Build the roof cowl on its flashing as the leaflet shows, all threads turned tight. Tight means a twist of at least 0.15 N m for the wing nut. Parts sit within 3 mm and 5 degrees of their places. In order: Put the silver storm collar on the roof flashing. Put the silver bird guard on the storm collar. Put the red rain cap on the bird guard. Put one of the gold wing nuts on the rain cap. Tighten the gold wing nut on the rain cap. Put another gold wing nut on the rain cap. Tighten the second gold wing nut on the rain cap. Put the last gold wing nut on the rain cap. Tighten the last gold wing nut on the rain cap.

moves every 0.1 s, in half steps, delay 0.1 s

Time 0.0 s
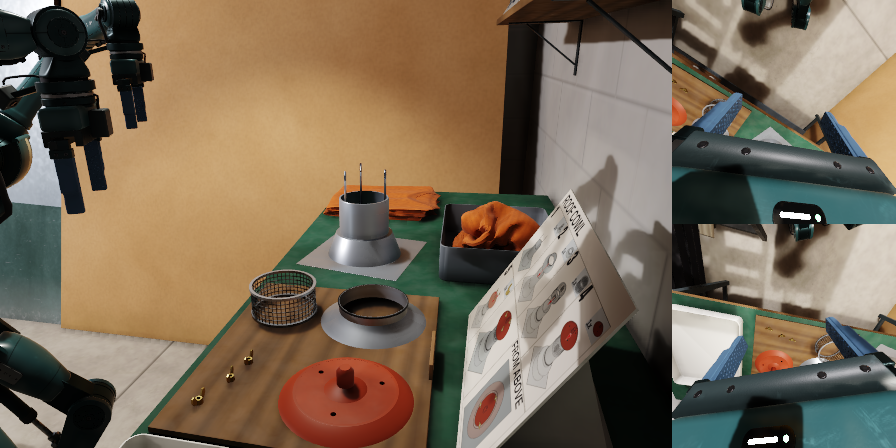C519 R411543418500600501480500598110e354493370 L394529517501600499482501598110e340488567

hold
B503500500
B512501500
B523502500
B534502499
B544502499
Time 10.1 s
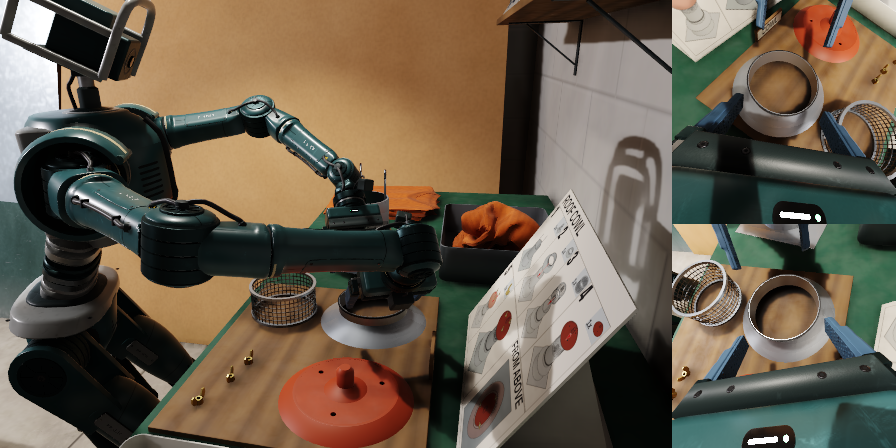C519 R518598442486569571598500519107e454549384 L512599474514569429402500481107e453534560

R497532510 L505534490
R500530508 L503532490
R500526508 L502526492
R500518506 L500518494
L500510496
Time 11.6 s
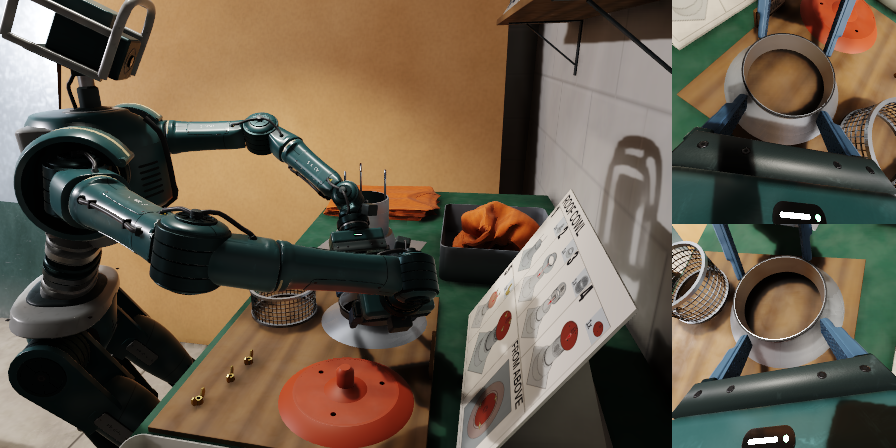C519 R518608444486569571598501519095e455552386 L513609471514569429402500481097e454543555

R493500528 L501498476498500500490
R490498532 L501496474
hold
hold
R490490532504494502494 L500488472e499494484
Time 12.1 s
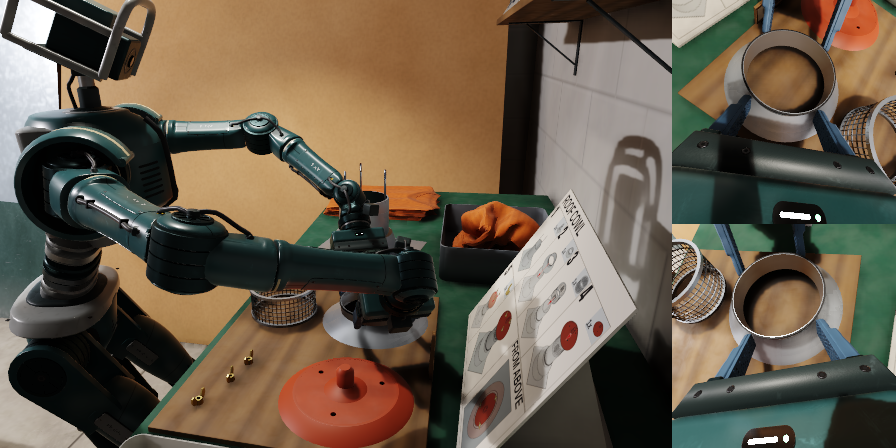C519 R518609443488570570599500516086e454552386 L514610472513570430402500481088e454542555

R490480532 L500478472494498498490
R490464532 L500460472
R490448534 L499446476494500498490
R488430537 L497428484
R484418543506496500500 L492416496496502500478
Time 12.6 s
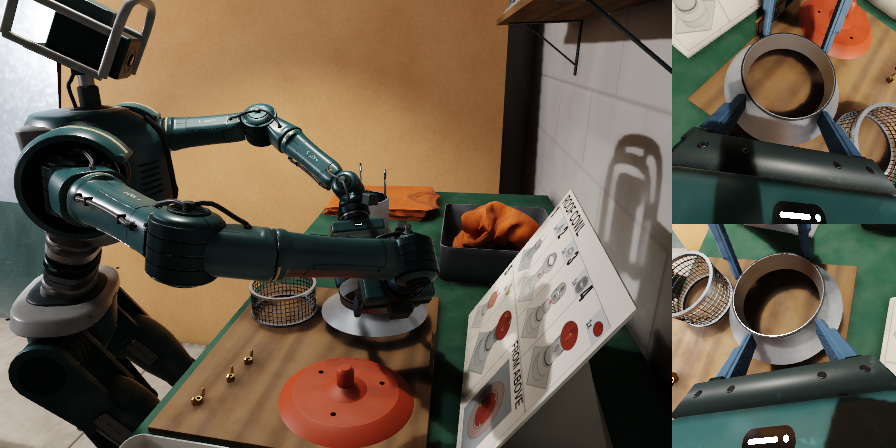C519 R518601444488571569599501517083e454548385 L514603471514570430402500480104e454536555

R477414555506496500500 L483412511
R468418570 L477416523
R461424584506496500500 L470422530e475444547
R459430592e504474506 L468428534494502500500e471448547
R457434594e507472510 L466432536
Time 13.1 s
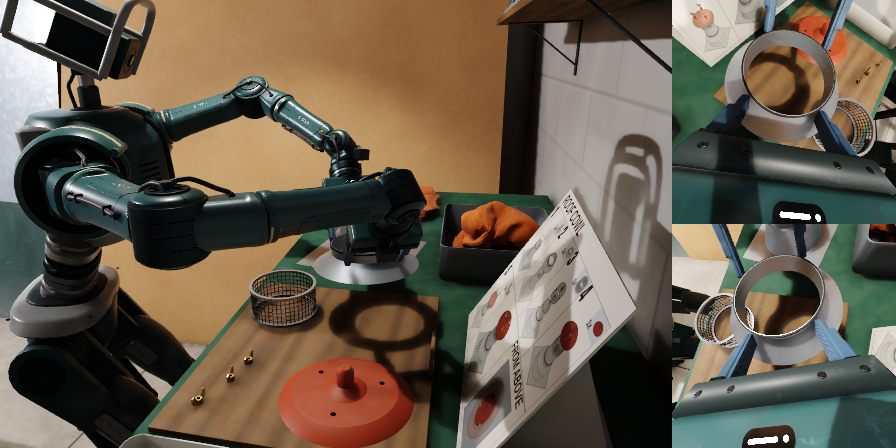C519 R513580453489571570599500515083e452542382 L509581482514570430402500481091e449520567

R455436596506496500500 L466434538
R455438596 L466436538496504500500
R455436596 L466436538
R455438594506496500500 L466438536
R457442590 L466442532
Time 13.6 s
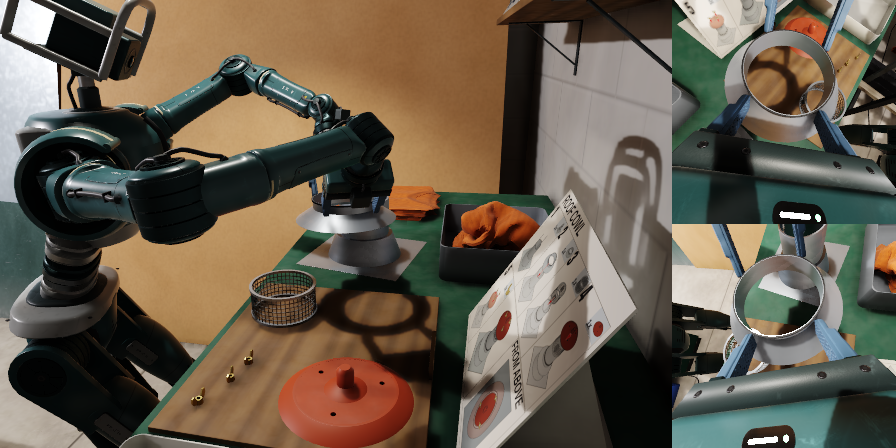C519 R504563471490571570599500515083e453534385 L500564500513571430402501482090e437508584

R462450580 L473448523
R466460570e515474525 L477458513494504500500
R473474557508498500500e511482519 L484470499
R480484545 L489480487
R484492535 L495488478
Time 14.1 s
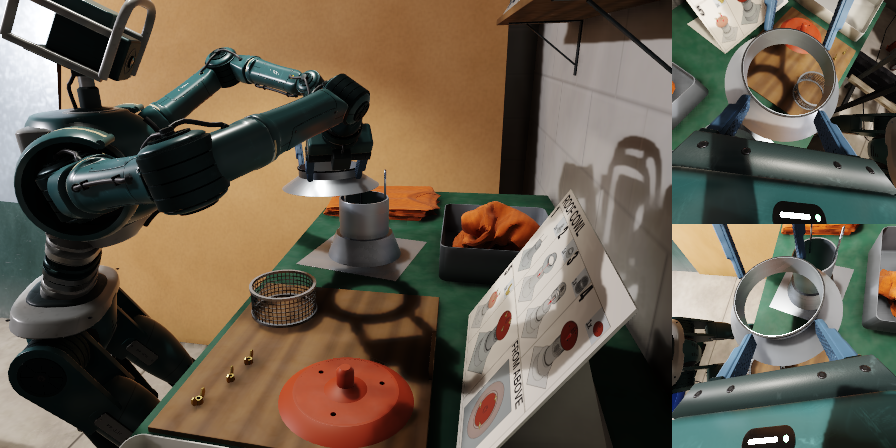C519 R497552484490571570599500514083e455528389 L493553512513570430401501483090e427504594

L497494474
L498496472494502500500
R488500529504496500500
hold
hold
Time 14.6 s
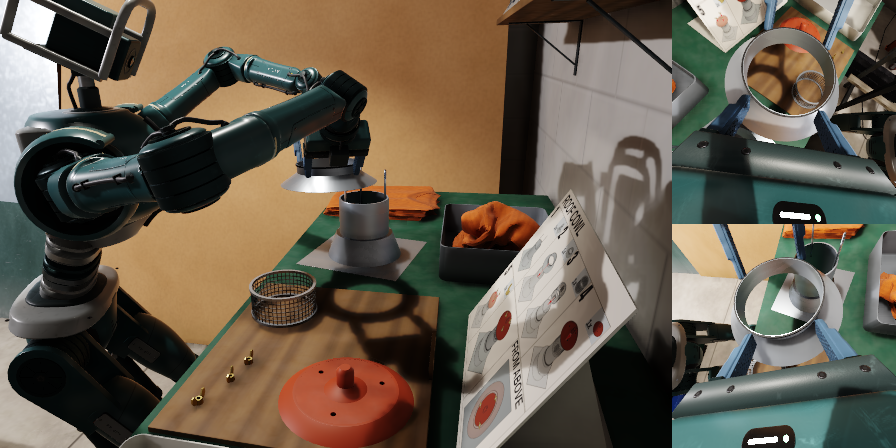C519 R496550485490571570599501514083e456527389 L492552513512571430401500483090e426503595

L500494470 B500502499
B502507498
B505512496
B508516495
R490502530 B510520493
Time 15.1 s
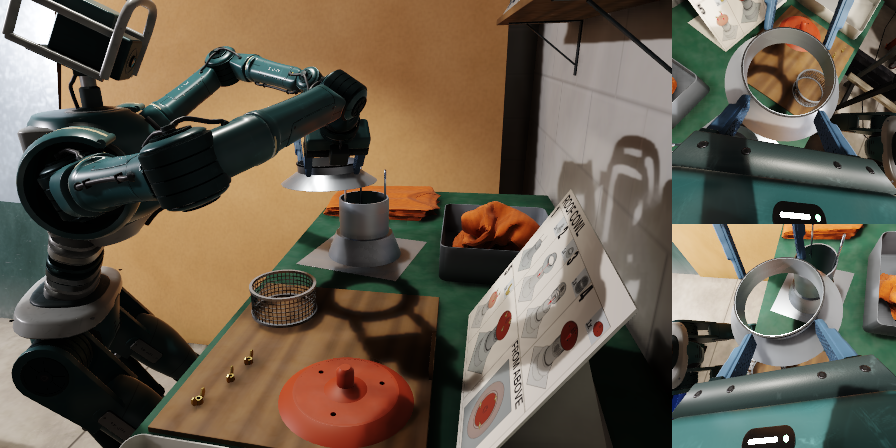C519 R497550487490571570599500513083e456527392 L493552515512571430401500484090e427503597

B512524492
B513528491
B514531490
B515533489
B517534488
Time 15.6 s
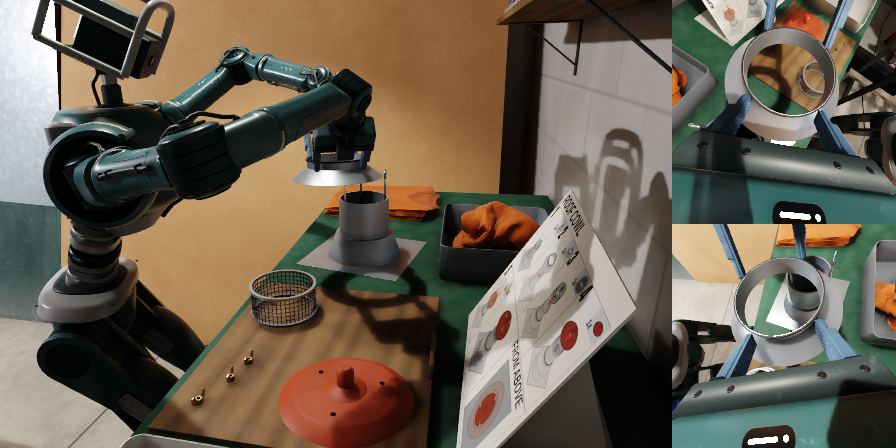C519 R501550498492571570599501510083e457527404 L498552527510571430401500487090e435503610

B517535488
B517536488
B517536488
B517535488
B516534489
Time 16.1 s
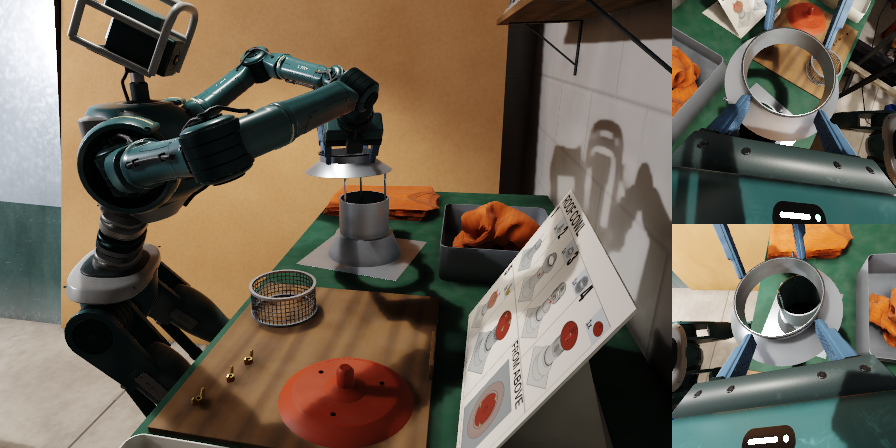C519 R507550513496571571600501506083e458527422 L505552542506571430400500491090e446503628

B515532490
B514529490
B513526491
B511523492
B509519494
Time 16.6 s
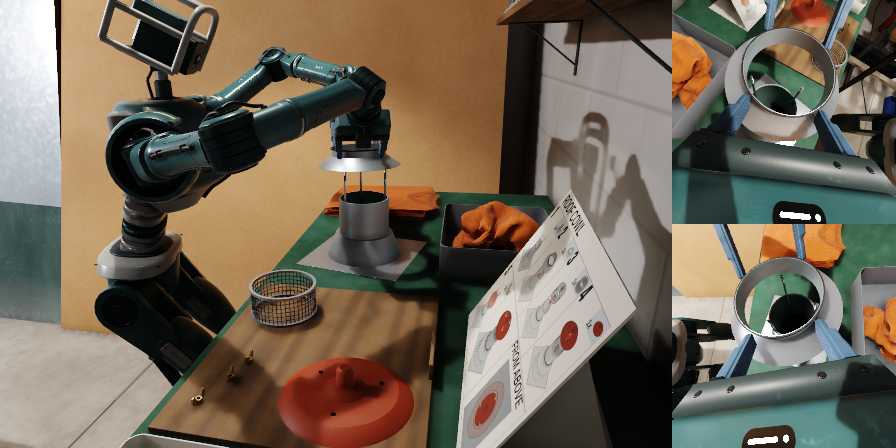C519 R513550527498571571600501502083e461527437 L513552555503571429400500495090e457503644

B507515495
B505511497
B502506498
hold
hold
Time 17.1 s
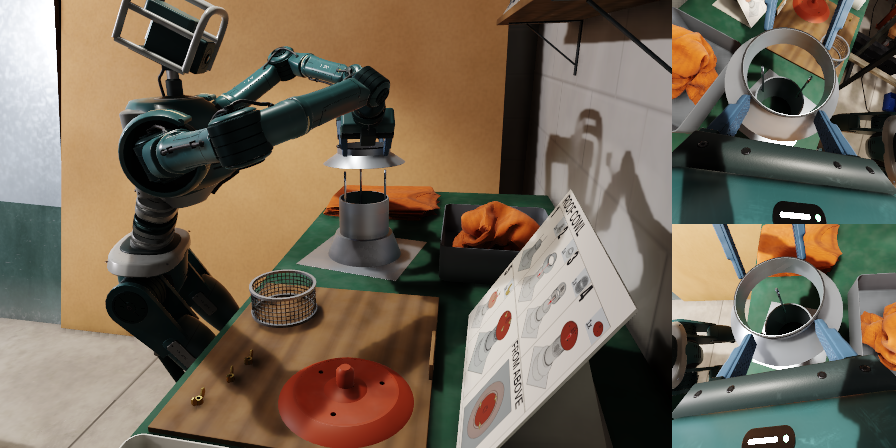C519 R516551532500571571600501500083e462527443 L516552561502571429400500497090e461503650

hold
hold
hold
hold
R493508526506496500500 L494502468
